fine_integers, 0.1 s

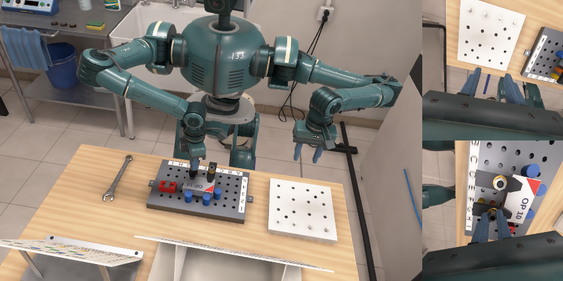R 347 -31 83, 1 -1 -100, 91 41 0, 16. L 342 310 186, 0 0 -100, 2 -100 0, 46. Base. Camera 1059 107 874, -72 -9 -68, -16 99 5
34676,-3109,8307,17040,26296,-49,1617,34243,31042,18639,31395,276,-5,4562,0,0,0

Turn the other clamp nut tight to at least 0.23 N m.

34680,-3106,8310,17040,26297,-50,3117,34248,31044,18652,31395,288,11,4562,-2,0,0
